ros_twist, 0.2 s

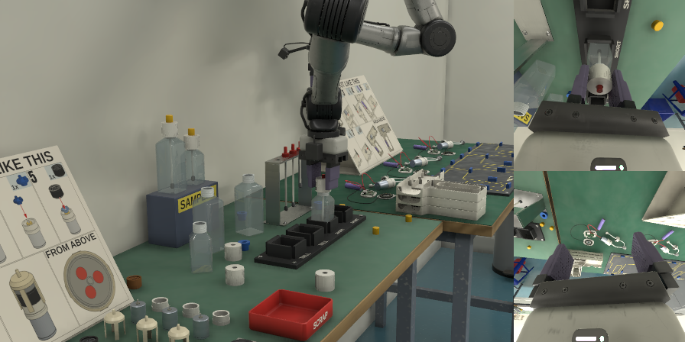R 196 -193 282, 0 0 -100, 0 -100 0, 94. L 159 234 118, 1 0 -100, -88 48 0, 33. Base. Camera 65 1759 479, 15 -96 -21, -99 -15 -2

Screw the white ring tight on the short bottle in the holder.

right_twist: {linear: {x: 0.000, y: 0.000, z: 0.000}, angular: {x: 0.00, y: 0.00, z: 0.00}}
right_gripper: {position: 0.094}
left_twist: {linear: {x: 0.000, y: 0.000, z: 0.000}, angular: {x: 0.01, y: -0.03, z: -2.20}}
left_gripper: {position: 0.022}
cmd_vel: {linear: {x: 0.000, y: 0.000}, angular: {z: 0.00}}
